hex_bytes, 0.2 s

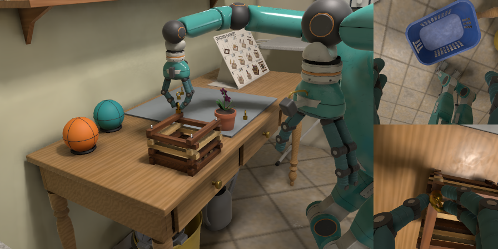R -47 363 1052, 0 100 1, 95 1 -32, 15, tips 0 -16 145, 12 15 146, -12 17 146. L 206 295 516, 0 100 0, -50 -1 87, 126, tips 0 75 145, 12 -74 147, -12 -74 147. Base. Camera 514, -2 39 92, 100 5 0

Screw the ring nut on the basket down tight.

7FF821800808803DA6FFF8008627DB8007B97E88007B77E7800800800800800800000800800800800800800800800800800800800
